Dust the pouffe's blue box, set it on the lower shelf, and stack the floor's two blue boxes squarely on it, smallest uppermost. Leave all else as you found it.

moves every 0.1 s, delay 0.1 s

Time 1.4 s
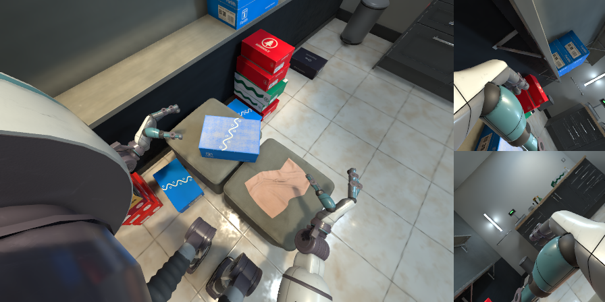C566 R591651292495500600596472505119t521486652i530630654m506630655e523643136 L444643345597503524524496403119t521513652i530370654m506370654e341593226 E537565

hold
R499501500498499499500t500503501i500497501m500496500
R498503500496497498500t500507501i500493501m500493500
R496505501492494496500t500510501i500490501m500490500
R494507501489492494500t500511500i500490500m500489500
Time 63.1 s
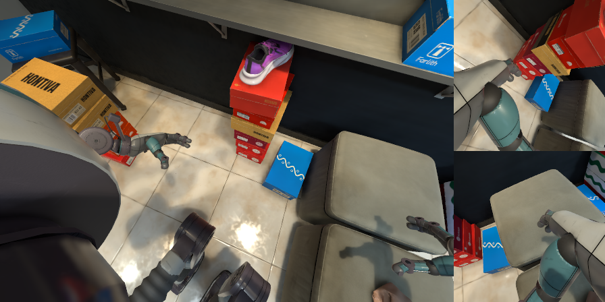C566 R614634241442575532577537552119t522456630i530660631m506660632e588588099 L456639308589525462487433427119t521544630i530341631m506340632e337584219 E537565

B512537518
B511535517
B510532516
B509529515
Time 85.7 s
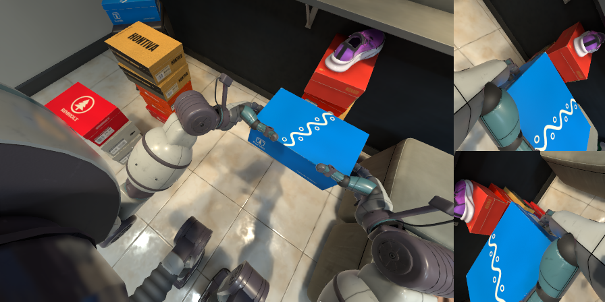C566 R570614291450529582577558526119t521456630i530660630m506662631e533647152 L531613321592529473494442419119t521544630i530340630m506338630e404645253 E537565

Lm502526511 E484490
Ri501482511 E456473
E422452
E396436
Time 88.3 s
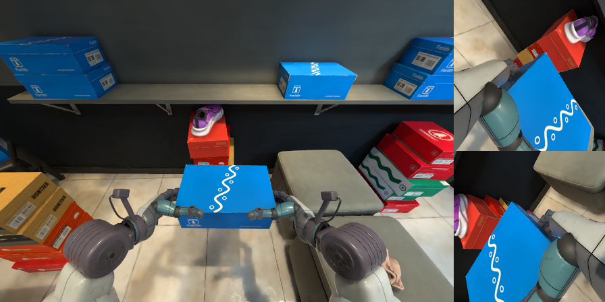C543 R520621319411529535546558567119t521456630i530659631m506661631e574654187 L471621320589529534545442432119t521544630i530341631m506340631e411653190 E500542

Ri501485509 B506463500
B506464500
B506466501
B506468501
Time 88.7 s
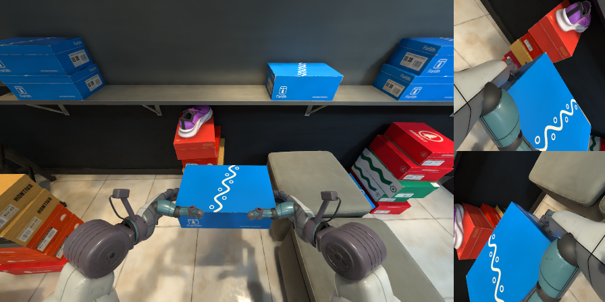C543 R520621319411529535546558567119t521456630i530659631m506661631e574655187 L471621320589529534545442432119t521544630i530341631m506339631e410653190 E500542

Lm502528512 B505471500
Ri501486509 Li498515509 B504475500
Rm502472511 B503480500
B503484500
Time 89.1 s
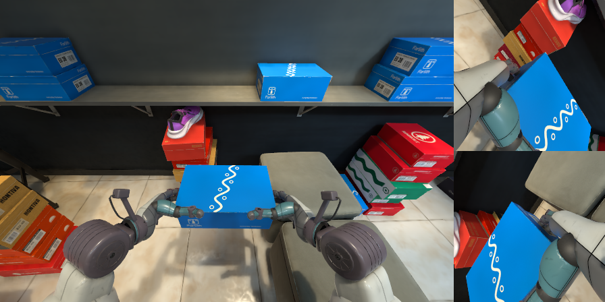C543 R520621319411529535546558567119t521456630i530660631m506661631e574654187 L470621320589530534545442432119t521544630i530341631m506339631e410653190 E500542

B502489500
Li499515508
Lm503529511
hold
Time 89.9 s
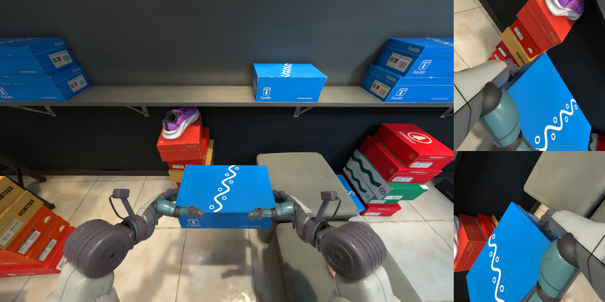C543 R520621319411529535546558567119t521456630i530660631m506661631e574654187 L471621320589530534545442432119t521544630i530341631m505339631e410653190 E500542

R493489522501491509500i501485508 L532489525501512491500
R497485529501492509500 L536485532500513492500
R501480535501492508500 L539480538500513492500
R503477538501492508500i501486508 L542477540500513491500
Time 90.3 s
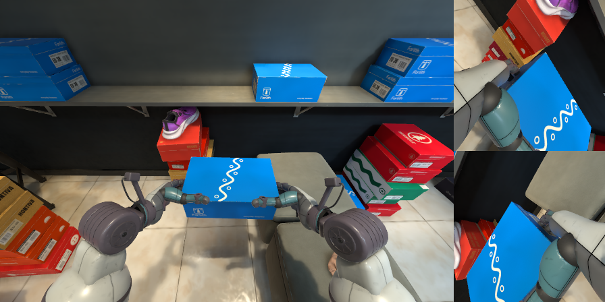C543 R525617328412529537547558566119t521456630i530659631m506661631e577655198 L475617330590529532543442431119t521544630i530341631m506339631e412655205 E500542

R505474538501492508500 L544474540500513491500m503530511
R506472536501492508500m501471511 L545472538i499513508
R506470535 L546470535501512492500e506487562
R507469534502491509500 L546468533e497481561
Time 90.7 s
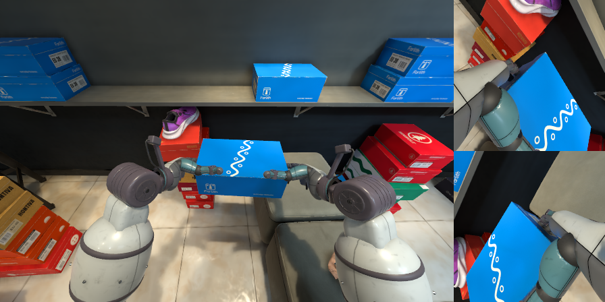C543 R535607344413530540550558565119t521456630i530659630m506661631e584653219 L485607347591529529541441430119t521544630i530341631m506339631e418653233 E500542

R508466532i501487508 L546466531e508481557
R508465530502491508500 L547465528500511491500e510479554
R510463528m502470511 L548463525e507476553
R509461527 L547461523e512475550
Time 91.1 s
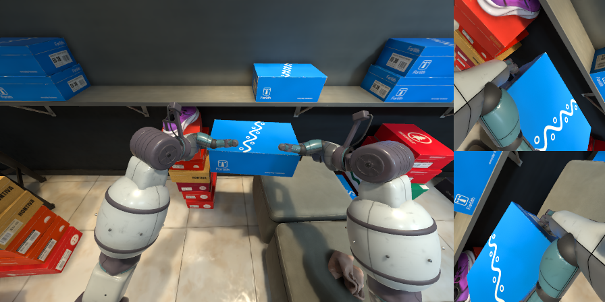C543 R546594357414529541550558564119t521456630i530659630m506661631e592646238 L497594362592529527540442429119t521544630i530341631m506339631e417644258 E500542

R510460525 L548460521e509471548
R511459523 L548458518e514471545
R510458521501489508500 L548457515m503530511e514470542
R510457519 L548457513500509492500e514468540
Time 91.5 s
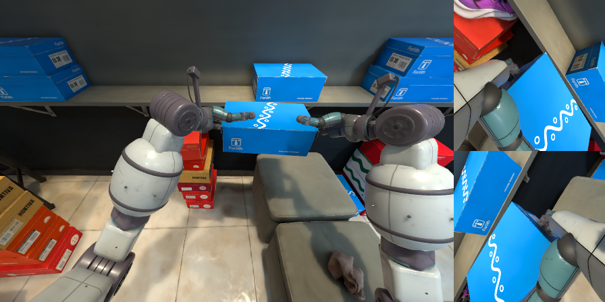C543 R558578368414529541550558564119t521456630i530659631m506661631e600636254 L509578373592529527539442429119t521544630i530341631m506339631e418630280 E500542

R510456517502489508500 L548456511e510464539
R510456516502489508500 L548455509501509492500i499512507e513465536
R510455515502488508500 L547454507501509491500e513463533
R510455513502488508500i501488508 L547454505500508491500e512460531
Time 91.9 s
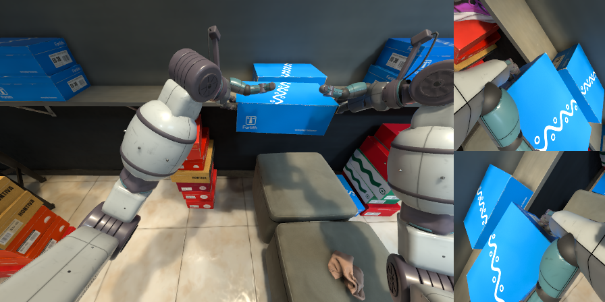C543 R570560375413529540549559564119t521456630i530659631m506661631e609622268 L521560379591529528541442429119t521544630i530341631m506339631e420613299 E500542

R510454511502488508500 L547453502m503531511e509455530
R510454510502488508500m501470512e512466523 L547453501500508492500e508454528
R508457508502488508500i500488508e519465516 L545456499501508492500e511458523
R505462506e511470515 L543460498e519471516
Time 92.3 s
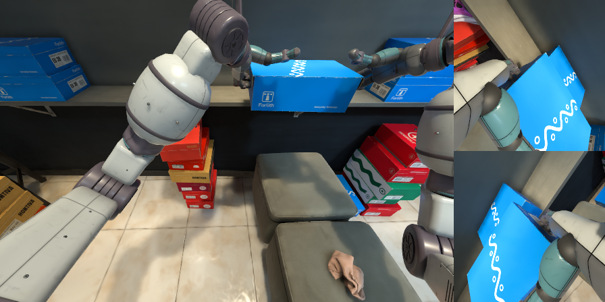C543 R582541380412529537547558566119t521456630i530659631m506661631e617606278 L532542383590529531543442431119t521544630i530341631m506339631e421590313 E500542

R500470505501489508500 L537469497501509491500e523486509
R494479504 L531477497
R488490503 L525488497i499511507
Rm502469512
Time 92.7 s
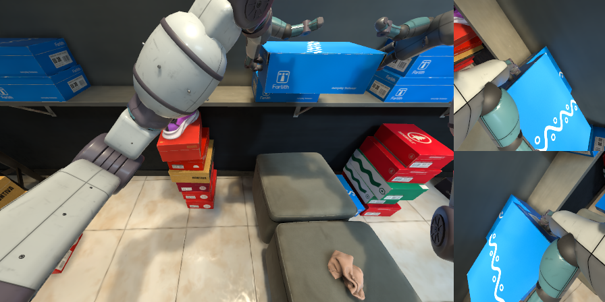C543 R589528382411529535546559567119t521456630i529660631m505661631e624594281 L540529384590529533544442431119t521544630i530341631m506340631e427576320 E500542

Rm502469511
Ri501488507
R481500501 L519498496
R481500508 L519498502i498511506
R482501517 L519499511
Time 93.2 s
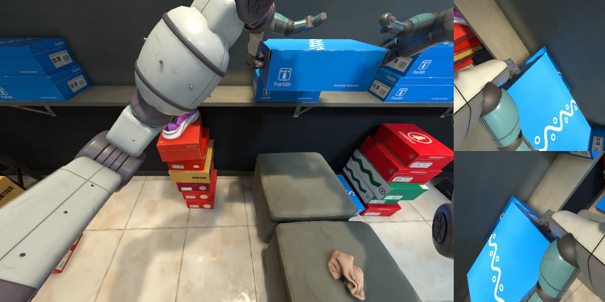C543 R590527382411529536546558567119t521456630i530659631m505661631e625593281 L541528384590529533544442431119t521544630i530341631m506340631e427576320 E500542

R482503528 L519500523m503530512
R481504537i502489507 L519501532501509492500e511506500
R481504545501490508500 L518502539i499510506e510500501
R480504549m502469511 L518502543e503490503
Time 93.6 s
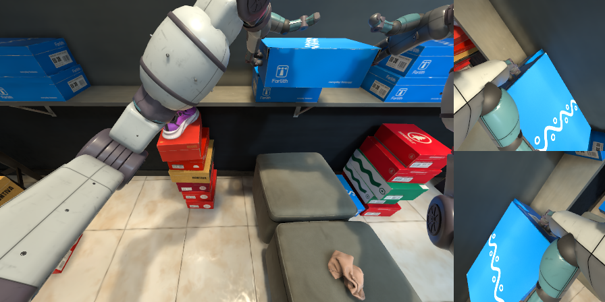C543 R590528392411529535545559567119t521456630i530659631m506660631e622589286 L541528395590529532544442431119t521544630i530341631m506340631e429574321 E500542

R480503551 L518501546e505488504
R480503551i501489506m502469511 L518501546e514493504
R480504551 L519502545e522496503
R480504550 L519502544i498509506e525495503
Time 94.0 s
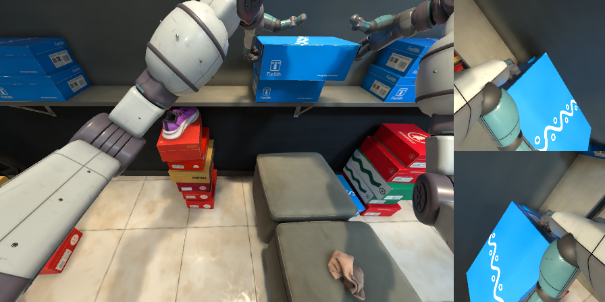C543 R591529413410529534544559568119t521456630i530659631m506660632e616581296 L541530416590529532543442431119t521544630i530341631m506340631e430565323 E500542

R480504544i501490506 L519502537e525496503
R480506536i501491506 L519505530e523499502
R481509528m502471511 L520507522
R481511520i501492505m502471510 L521509514m503530511
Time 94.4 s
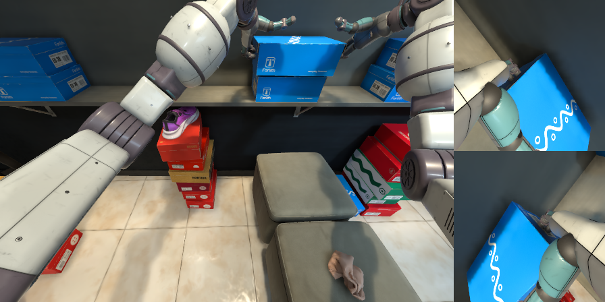C543 R591532431410529533544559568119t521456630i530658631m506659632e609571304 L541533434590529532543442431119t521544630i530341631m506340631e437560325 E500542

R480512511 L521509505
R479513505i500493505m501472510 L521511500i500506504
R480513504 L521511500i501505503m505526510
Ri499494504m499474510 Li500504502m504524510
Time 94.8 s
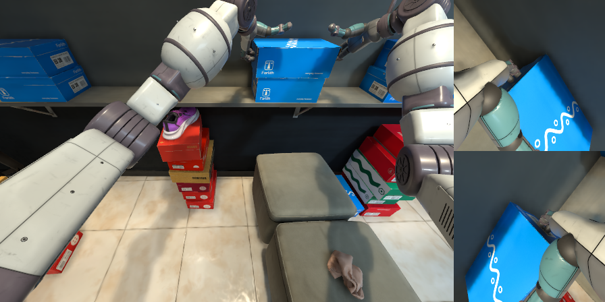C543 R591536437411529535545557568119t521456630i532657632m508658632e607571307 L541536439590529534544442432119t521544630i529344633m506344632e439561326 E500542

Ri498495504 Li500502501m502522510
Ri498496503m498476511 Li500501501m502520510
R482509505i497496503 L520506500i500500501
R491508507i497496503m497477511 L511505502i499500500m502519510
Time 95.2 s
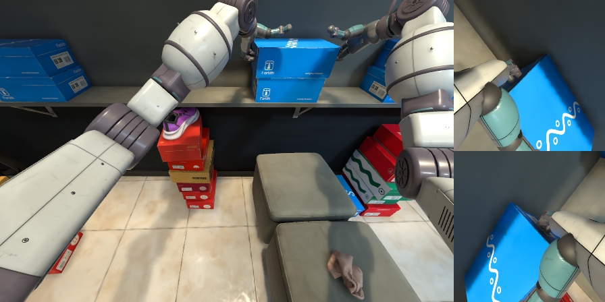C543 R591536437411529536546556569119t521456630i532658632m508657632e607572306 L541537439589529534545443432119t521544630i530344633m507345632e439561326 E500542

R502507508i497497502 L499505504i499500500m501518510
R514506508m497480509 L486504506i500499499m501516509
R523504505i500503498m498486507 L477501504i501497498m501510507e480511497
R526501496499494506500i501505497m498492504 L472499496i501497498m500502503e474512496
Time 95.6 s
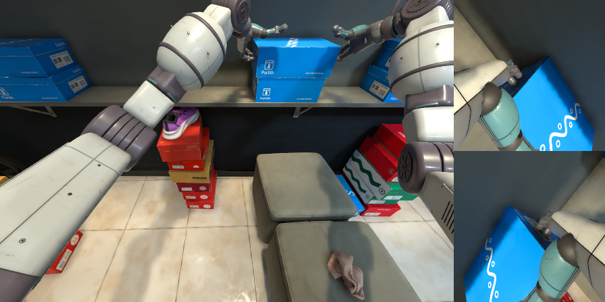C543 R595537438409527532542558570119t521456630i529654634m507644639e608568307 L537537440591527530541441430119t521544630i529344633m507355639e436562325 E500542

R526498484i501505497m499505499 L472498485m499491497e471515493
R518497469m500520492 L482499468m498484491e472520491
R508500457m501521490 L493500455m498484491e473523490
R503503449m501515492 L498503448m499490493e474524489
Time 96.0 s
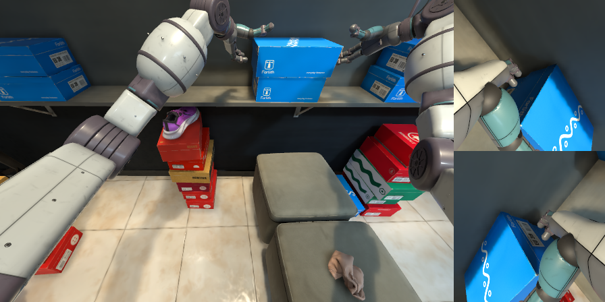C543 R605536432407523528536560571119t521456630i529660631m505645640e612568304 L527536433594522527535440428119t521544630i530341631m507350638e425568322 E500542

R502503447m501506496 L497503446m499495497e475522488
R501504445 L493505446499502500500e474521486
R499508445m500501499 L488509448499503500500e471521484
R496515448 L479516455499504499500e466523480
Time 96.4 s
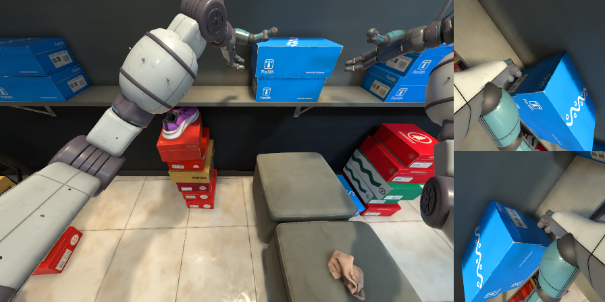C543 R605537410407523529537560571119t521456630i529660631m506660632e621584291 L525538411594522526534440428119t521544630i530341631m506340632e414578317 E500542

R495522451499498501500 L470522462498506499500
R492529455 L464527469498507499500
R491532457 L461529473499507500500
R491534458498498500500 L460530475499507500500
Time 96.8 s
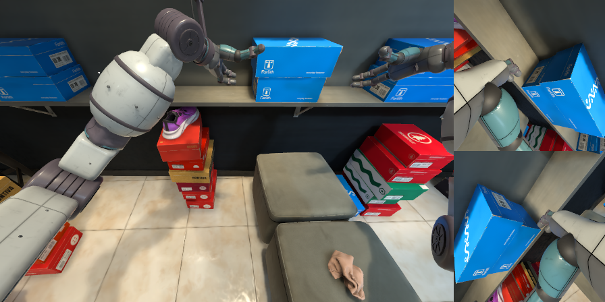C543 R603546389407522528536560571119t521456630i529660631m506660631e625600275 L513546394596521520529438427119t521544630i530341631m505340632e398588307 E500542

R491534458 L460529475499507500500
R491535458 L460530474499506501500e459514464
R491535458499499500500 L461530474499506501500e459510462
R490534457e491532460 L461530475499506502500
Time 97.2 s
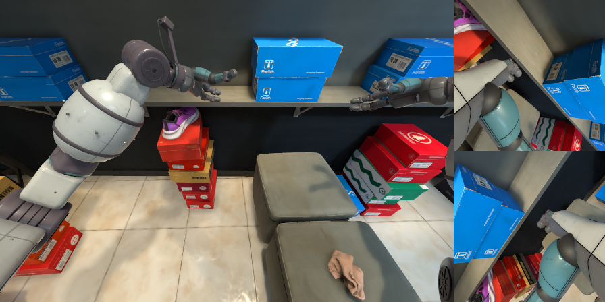C543 R599560371407523528536561570119t521456630i529660631m506660631e625615258 L497558383597521512523438425119t521544630i530341631m505340632e381597292 E500542

R490534457e489531459 L461530475500506502500
R490536458498499500500e488529458 L462532474500506503500
R490535458 L463531474500506503500
R490534458 L463530473500505504500
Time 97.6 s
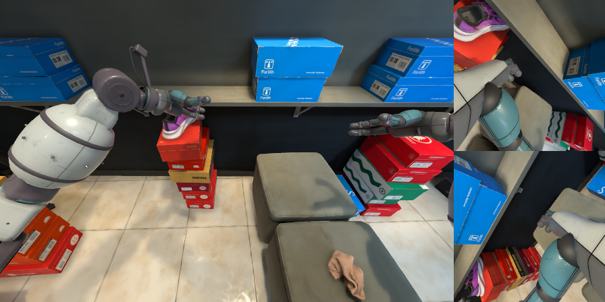C543 R595574353407523528536562570119t521456630i529660631m506660631e620629240 L480571371597524505519439423119t521544630i530341631m505340632e365600275 E500542

R490535458499498500500 L463531473501505504500
R491535458e480522454 L464531473501505504500
R490535458498499500500e476521453 L465531473501505505500
R490535458e475519451 L465531473501504506500
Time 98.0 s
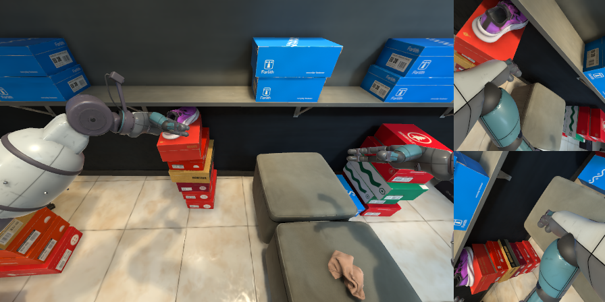C543 R591589335407523527536563569119t521456630i529660631m506660631e613639220 L465584360596529498517441421119t521544630i530341631m505340632e351599256 E500542

R490534458e474516449 L465532472501504506500
R490534458499499500500e472514448 L466532472501504506500
R490534458e470510448 L467531472502504507500
R491535458e469508447 L467532472502504508500
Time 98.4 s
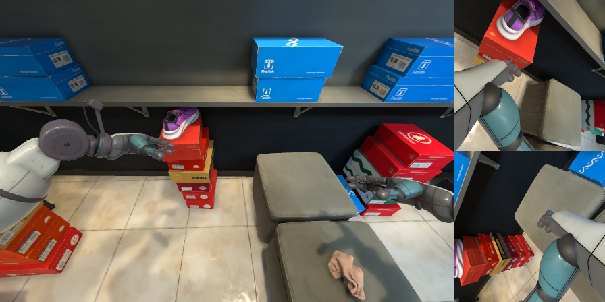C543 R587603318407524527536564568119t521456630i529660631m506660631e601646199 L450598348592538494518444419119t521544630i530341631m505340632e339592237 E500542

R491535458498499501500e467505448 L468531471501504509500
R490534458e465501449 L468531471501504509500
R490533459e465498450 L469531471502503509500
R491531461e467496454 L471530473502503509500
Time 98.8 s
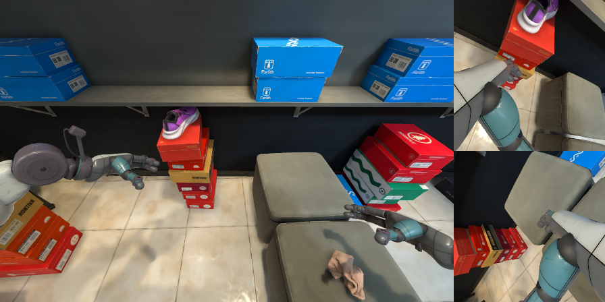C543 R583618300406523526535565567119t521456630i529660631m506660631e586649177 L436612335587549491520449416119t521544630i530341631m505340632e330577221 E500542

R493529465499500500500e469494459 L474528475501502509500
R493527468e471492463 L476525477501502509500
R493525470499499500500e475489465 L479524478501502508500
R494524471e488481458 L480522479501502508500e499432511
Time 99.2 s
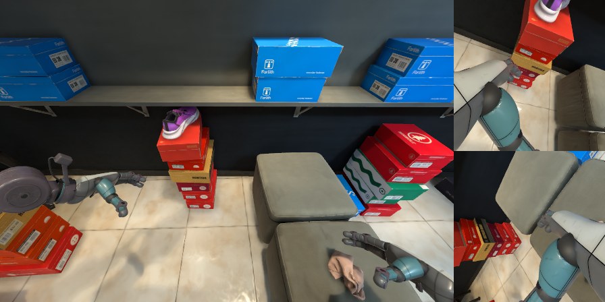C543 R580630284406524526535565567119t521456630i529660631m506660631e572646158 L424624324579560490523454414119t521544630i530341631m505340632e324551215 E500542

R493526468499500500500e502468445 L478525477502501509500e502441511
R492529464e511456436 L475528473502501511500
R493527466499500500500e512455443 L477526474501502510500
R495522472e510462458 L482521480501502509500
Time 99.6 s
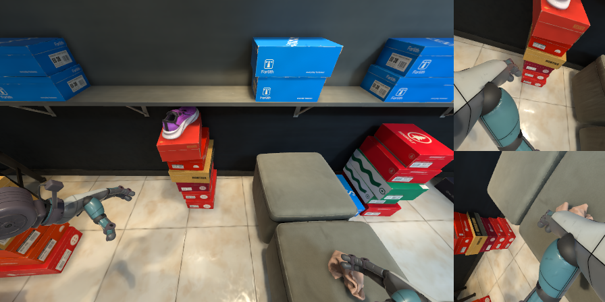C543 R576641271406524525535566567119t521456630i530660631m506660631e570634136 L414635315571570490527460412119t521544630i530341631m505340632e324526219 E500542

R497514483e506476475 L489514488
L496505495500500502500
L499501499
R500500500
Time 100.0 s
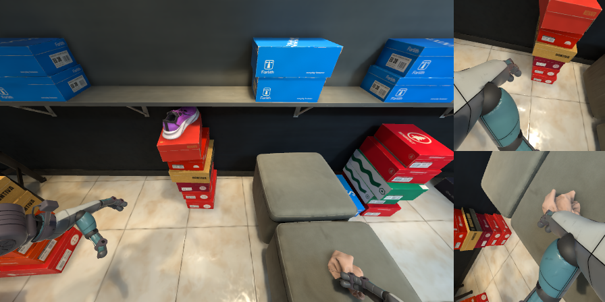C543 R575647263406524525535566566119t521456630i530660631m506660631e573623125 L409642309565576490529464411119t521544630i530341631m505340632e325522218 E500542

hold
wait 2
B495497500
B488491500
B480484500
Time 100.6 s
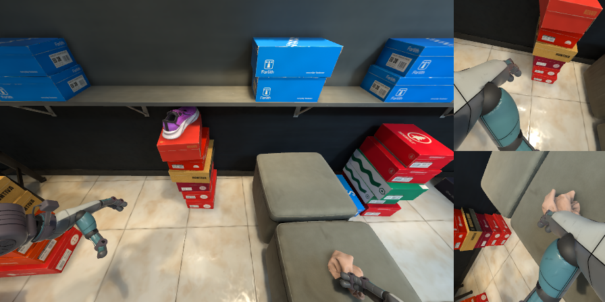C543 R575647263406524525535567566119t521456630i530660631m506660631e573623124 L409642309565576490529463412119t521544630i530341631m505340632e325522218 E500542

B472478500
B466473500
B461469500
B458466500
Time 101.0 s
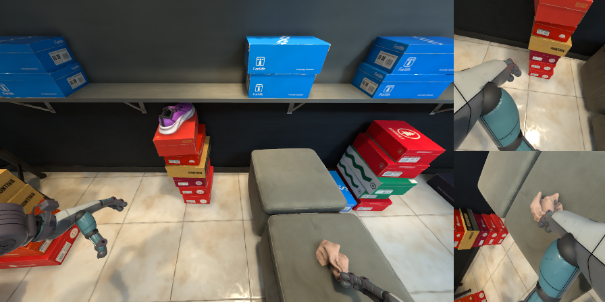C543 R575647263406524525535567566119t521456630i530660631m506660631e573623124 L409642309565576490529463412119t521544630i530341631m505340632e325522218 E500542

B455464500
B455464500
B456465500
B459468500
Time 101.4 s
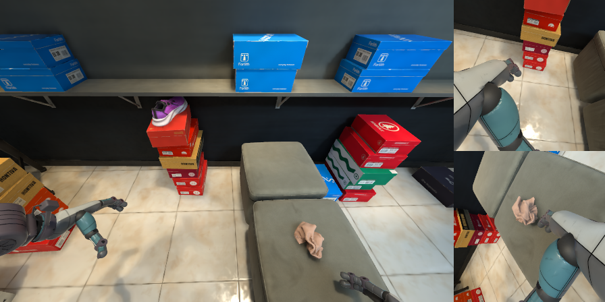C543 R575647263406524525535566566119t521456630i530660631m506660631e573623125 L409642309565576490529463412119t521544630i530341631m505340632e324523218 E500542

B463471500
B469475500
B476480500
B483486500
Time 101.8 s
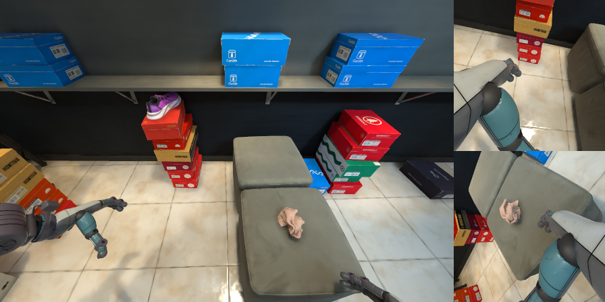C543 R575647263406524525535566566119t521456630i530660631m506660631e573623125 L409642309565576490529464411119t521544630i530341631m505340632e324523219 E500542

B491493500
hold
B500499500
B501496500
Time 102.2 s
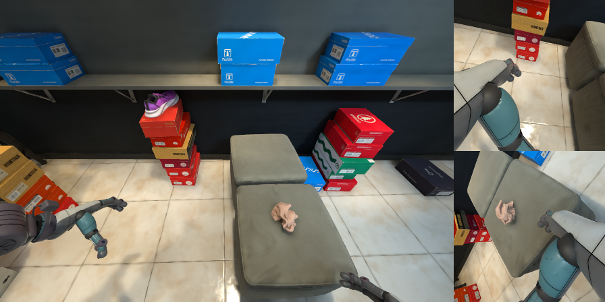C543 R575647263406524525535566566119t521456630i530660631m506660631e573623125 L409642309564576490529464411119t521544630i530341631m505340632e324523219 E500542

B501493500
B500491500
B500490500
B501488500
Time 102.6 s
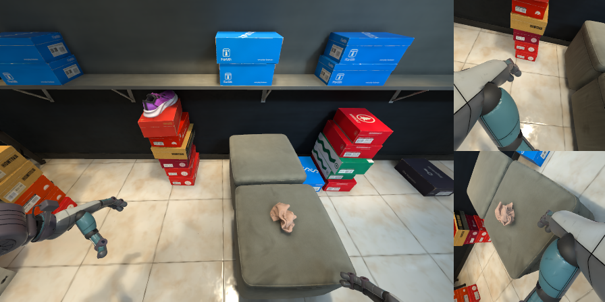C543 R575647263406524525535566566119t521456630i530660631m506660631e573623124 L409642309565576490529463412119t521544630i530341631m505340632e324522218 E500542

B501486500
B502484500
B502482500
B502480500
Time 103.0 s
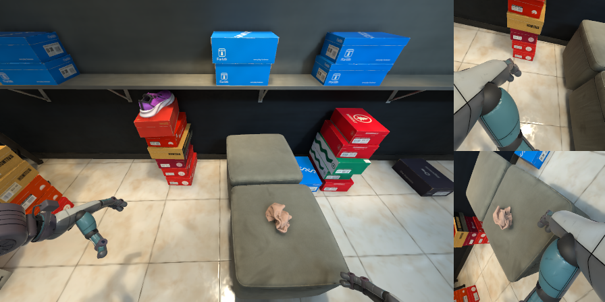C543 R575647263406524525535566566119t521456630i530660631m506660631e573623125 L409642309565576490529463412119t521544630i530341631m505340632e324523218 E500542

B502478500
B502476500
B503475500
B503473500
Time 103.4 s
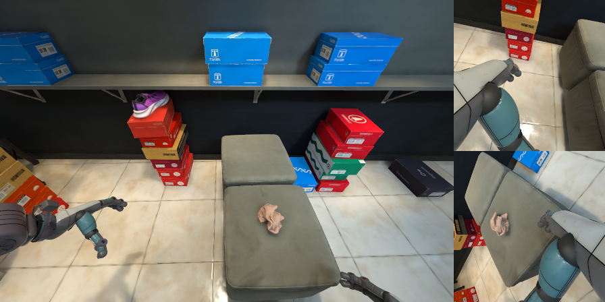C543 R575647263406524525535566566119t521456630i530660631m506660631e573623125 L409642309565576490529463412119t521544630i530341631m505340632e325522218 E500542

B503472500
B503470500
B503469500
B503467500
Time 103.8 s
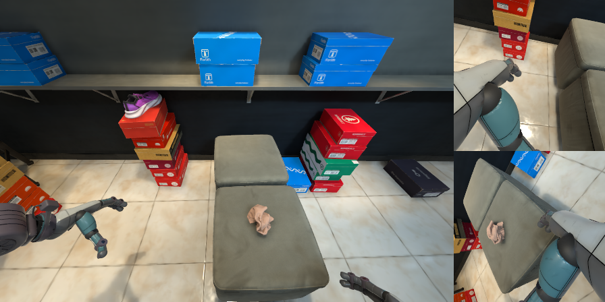C543 R575647263406524525535566566119t521456630i530660631m506660631e573623125 L409642309565576490529463412119t521544630i530341631m505340632e325523218 E500542

B503466500
B504465500
B504464500
B504463500
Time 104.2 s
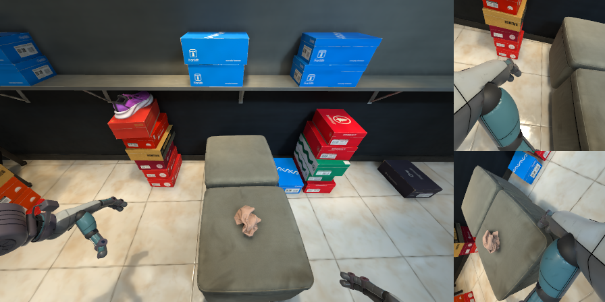C543 R575647263406524525535566566119t521456630i530660631m506660631e573623125 L409642309565576490529463412119t521544630i530341631m505340632e324523218 E500542

B504462500
B504461500
B504460500
B504459500
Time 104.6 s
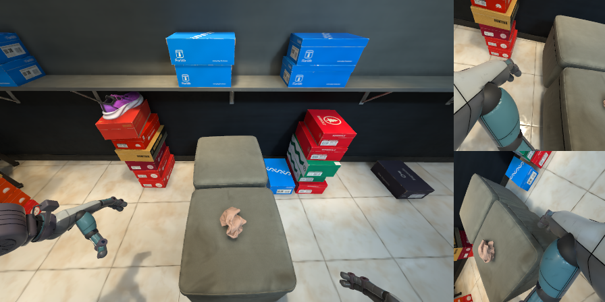C543 R575647263406524525535566566119t521456630i530660631m506660631e573623125 L409642309565576490529463412119t521544630i530341631m505340632e324523218 E500542

B504459500
B504459500
B504459500
B504458500
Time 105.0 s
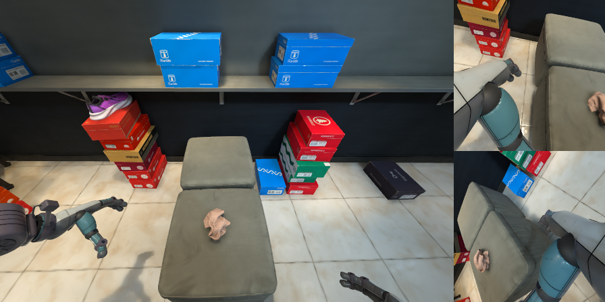C543 R575647263406524525535566566119t521456630i530660631m506660631e573623125 L409642309565576490529463412119t521544630i530341631m505340632e324523218 E500542

B505458500
B505458500
B504459500
B504459500
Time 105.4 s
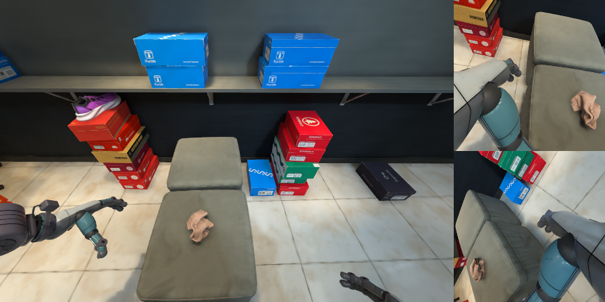C543 R575647263406524525535566566119t521456630i530660631m506660631e573623125 L409642309565576490529463412119t521544630i530341631m505340632e324523218 E500542

B504459500
B504459500
B504460499
B504460500
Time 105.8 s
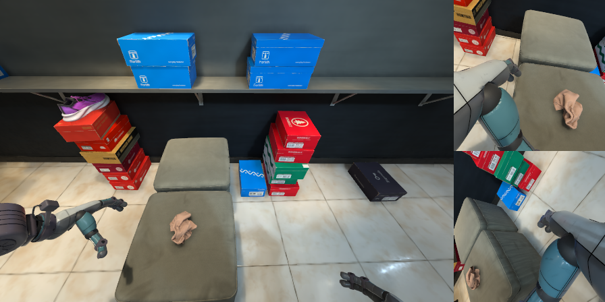C543 R575647263406524525535566566119t521456630i530660631m506660631e573623124 L409642309565576490529463412119t521544630i530341631m505340632e324522218 E500542

B504461500
B504462500
B504463500
B504464500
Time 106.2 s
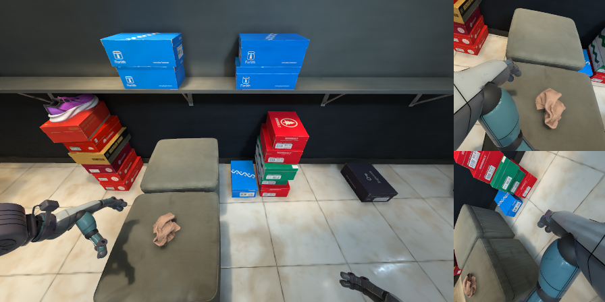C543 R575647263406524525535566566119t521456630i530660631m506660631e573623125 L409642309565576490529463412119t521544630i530341631m505340632e324523218 E500542

B503465500
B503466500
B503468500
B503469500
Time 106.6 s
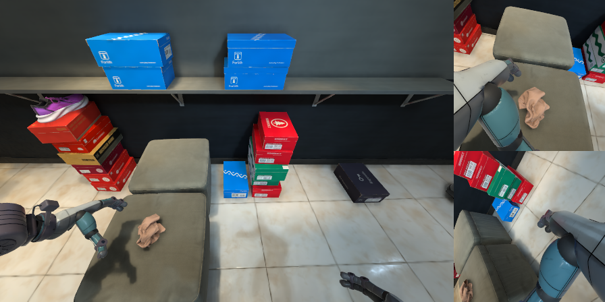C543 R575647263406524525535566566119t521456630i530660631m506660631e573623125 L409642309565576490529463412119t521544630i530341631m505340632e324523218 E500542

B503471500
B503472500
B503474500
B503475500
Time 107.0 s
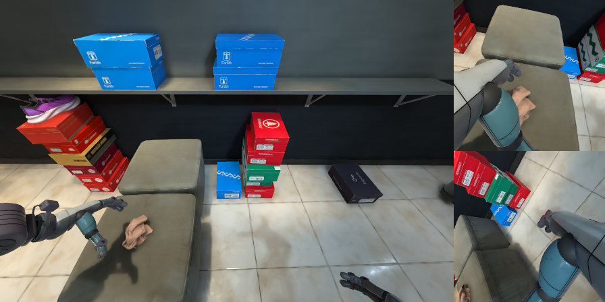C543 R575647263406524525535566566119t521456630i530660631m506660631e573623125 L409642309565576490529463412119t521544630i530341631m505340632e324523218 E500542

B503477500
B502478500
B502480500
B502482500
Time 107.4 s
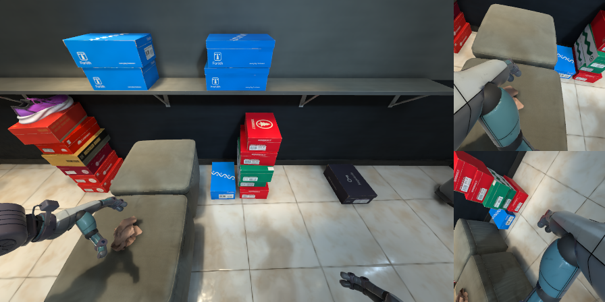C543 R575647263406524525535566566119t521456630i530660631m506660631e573623124 L409642309565576490529463412119t521544630i530341631m505340632e324523218 E500542

B501485500
B501487500
B501489500
B501490500
